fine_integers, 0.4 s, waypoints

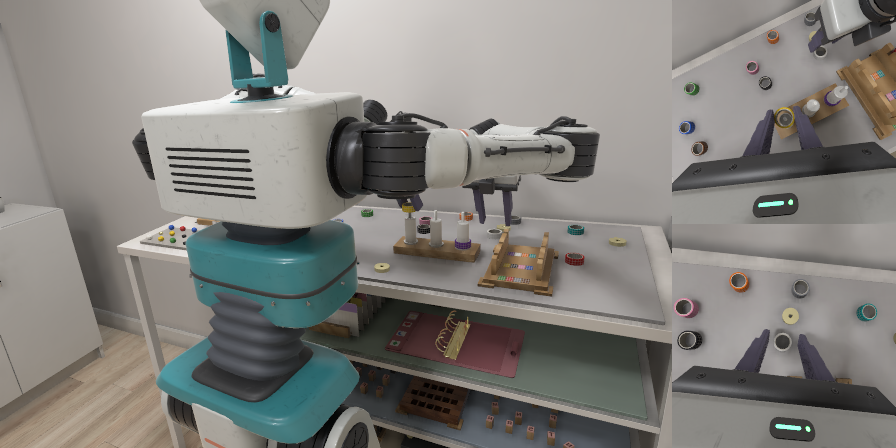R 643 -237 58, 42 0 -91, 0 -100 0, 53. L 490 -68 133, 48 -12 -87, -26 -97 0, 36. Base. Camera -515 -503 476, 79 52 -33, 52 -85 -9
64305,-23737,5805,30651,-27,6810,5322,49008,-6797,13312,29504,-3880,7906,3581,0,0,0

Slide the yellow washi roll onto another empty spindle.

64200,-23774,5890,30638,56,6852,5322,48953,-6847,11979,29510,-3847,7869,3323,48,-1,-1
